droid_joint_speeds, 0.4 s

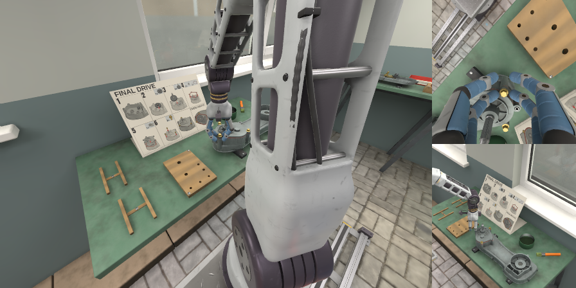R joints 26 11 122 -1 50 -75, 673 -185 123, -5 1 -100, 65 76 -3, 18, tips 18 -17 147, 18 17 147, -18 17 147, -18 -18 147. Torso joints 328. Base. Head -39 40. Camera 303 136 490, 59 -48 -64, -63 -77 0

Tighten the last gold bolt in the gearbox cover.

[-0.02, 0.00, 0.01, -0.13, -0.01, -0.96, 0.94, 0.000, 0.012, 0.000, 0.000, -0.014, -0.001, 0.000, -0.015, 0.000, 0.000, 0.016, 0.000, 0.000, 0.000, 0.000, 0.000, 0.00, 0.00]
